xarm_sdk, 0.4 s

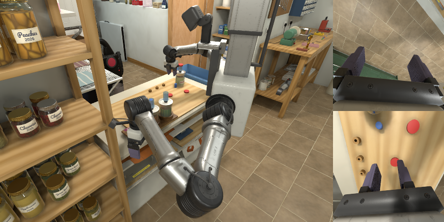R 432 -371 180, -5 -22 -97, -97 23 0, 38. L 299 449 223, 0 0 -100, 0 -100 0, 94. Base. Camera 27 944 756, 27 -79 -56, -95 -32 0
right.set_servo_cartesian([432.2, -371.4, 179.7, -179.7, -13.0, -103.2])
right.set_gripper_position(342)
left.set_servo_cartesian([299.2, 448.6, 223.1, 179.9, 0.0, 0.0])
left.set_gripper_position(850)
base.move(0.0, 0.0, 0.0)

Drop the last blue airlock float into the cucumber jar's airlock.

right.set_servo_cartesian([434.4, -452.6, 126.7, -179.7, -15.6, -105.6])
left.set_servo_cartesian([299.2, 448.6, 223.1, 180.0, 0.0, 0.0])
